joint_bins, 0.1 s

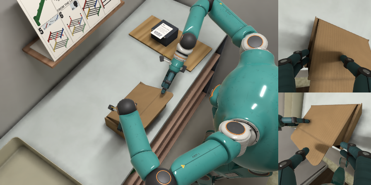R joints 105 65 -67 135 -98 52 6, 392 20 173, 18 63 -76, 12 -78 -62, 82, tips 0 -50 146, 12 49 147, -12 49 147. L joints 106 86 -78 114 -75 65 -42, 492 210 128, 13 -31 -94, -7 -95 30, 81, tips 0 50 145, 12 -48 147, -12 -48 147. Torso joints 409. Base. Camera 229 743 1195, 21 -53 -82, -93 -37 0

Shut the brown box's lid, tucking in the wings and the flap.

125 131 127 129 131 120 116 166 128 128 128 128 128 128 128 128 128 129 128 129 127 130 130 127 165 128 128 128 128 128 128 128 128 128 128 128 128 128
